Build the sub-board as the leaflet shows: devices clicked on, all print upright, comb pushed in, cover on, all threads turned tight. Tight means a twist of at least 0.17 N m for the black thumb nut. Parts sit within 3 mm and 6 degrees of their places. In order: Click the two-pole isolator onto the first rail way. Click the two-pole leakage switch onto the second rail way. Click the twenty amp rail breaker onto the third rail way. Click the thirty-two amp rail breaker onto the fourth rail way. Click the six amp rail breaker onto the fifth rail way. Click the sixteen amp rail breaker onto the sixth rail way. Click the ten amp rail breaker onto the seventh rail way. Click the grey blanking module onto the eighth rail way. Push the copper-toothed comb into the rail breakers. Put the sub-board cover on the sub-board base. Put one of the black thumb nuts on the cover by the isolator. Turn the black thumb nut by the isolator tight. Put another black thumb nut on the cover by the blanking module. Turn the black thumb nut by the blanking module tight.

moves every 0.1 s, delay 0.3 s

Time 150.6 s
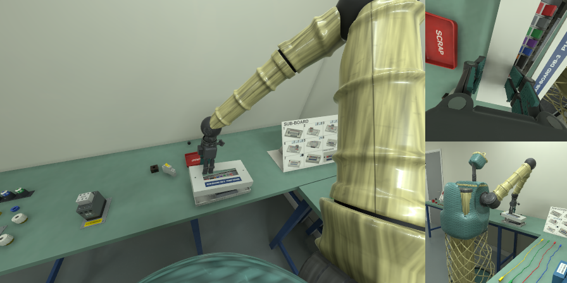C538 R491635373488599497528500404051e576490346

R500500500
R500505500
R500510500
R500514500e496508508
R499514500e496509509
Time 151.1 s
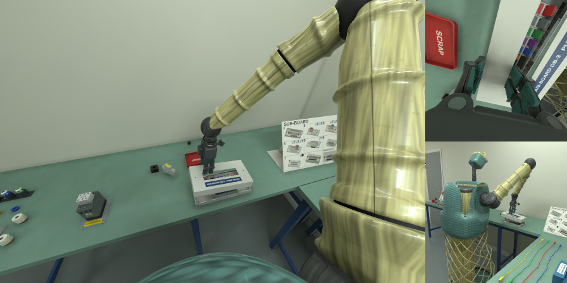C538 R491635373489599497528500404051e575490346

R500512500e494506507
R500508500e494503504
R499504499e496501502
Re498500500
hold
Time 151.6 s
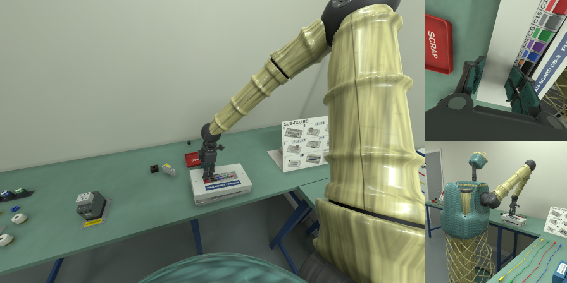C538 R491643373489599497528500404051e572494350

hold
hold
hold
R500499500500500500510
R500499500500500500509
hold
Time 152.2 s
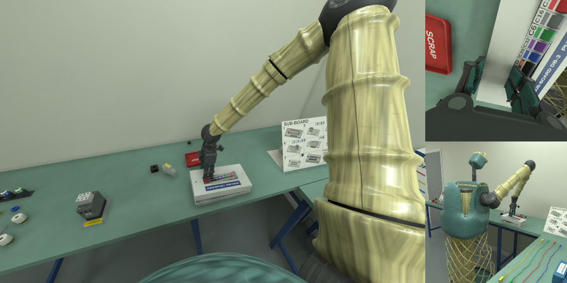C538 R491643373489599497528500404051e571494350

hold
hold
hold
R500491499
R499480500500500500474
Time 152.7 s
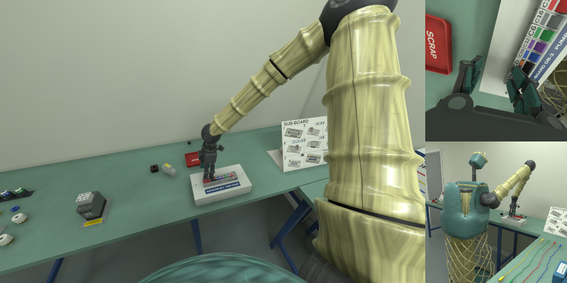C538 R491643373489599497528500404061e572494350

R497465505502500501500
R494457514505500501500e514482480
R486464532510501501500e495481484
R479478548515501502500e471483490
R473489557516501502500e461489497
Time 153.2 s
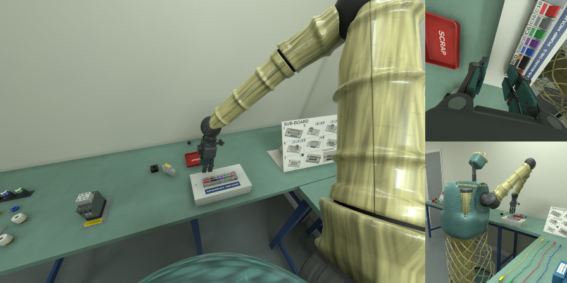C538 R491635374488599498528502404040e575490346

R472493560514501502500e461498504
R474496560510501501500e466508512
R475498560508500500500e472516519
R474502559e477523524
R475504556502501499500e479529527
